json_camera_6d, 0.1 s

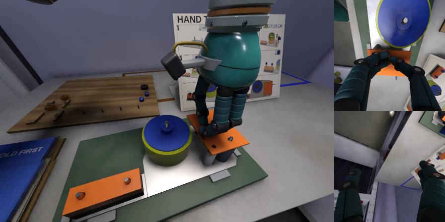R 331 -19 -8, 26 58 77, -66 -48 58, 126, tips 0 -75 146, 12 74 147, -12 74 147. L 77 24 216, 3 79 62, -28 -59 76, 0, tips 0 9 145, 12 -9 146, -12 -8 147. Base. Head 28 40. Camera 255, 0 -77 -64
{"right": {"position": [0.331, -0.019, -0.008], "rotation": [-0.703, 0.662, -0.261, -0.664, -0.477, 0.576], "gripper": 0.126, "thumb": [0.000, -0.075, 0.146], "index": [0.012, 0.074, 0.147], "middle": [-0.012, 0.074, 0.147]}, "left": {"position": [0.077, 0.024, 0.216], "rotation": [-0.961, 0.189, -0.202, -0.275, -0.586, 0.762], "gripper": 0.000, "thumb": [0.000, 0.009, 0.145], "index": [0.012, -0.009, 0.146], "middle": [-0.012, -0.008, 0.147]}, "base": [0.000, 0.000, 0.000], "head": [0.487, 0.697]}

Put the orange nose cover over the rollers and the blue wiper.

{"right": {"position": [0.331, -0.019, -0.009], "rotation": [-0.703, 0.662, -0.261, -0.664, -0.477, 0.576], "gripper": 0.126, "thumb": [0.000, -0.075, 0.146], "index": [0.012, 0.074, 0.147], "middle": [-0.012, 0.074, 0.147]}, "left": {"position": [0.077, 0.027, 0.219], "rotation": [-0.961, 0.190, -0.200, -0.275, -0.587, 0.762], "gripper": 0.000, "thumb": [0.000, -0.010, 0.136], "index": [0.012, 0.005, 0.140], "middle": [-0.012, 0.006, 0.140]}, "base": [0.000, 0.000, 0.000], "head": [0.487, 0.696]}
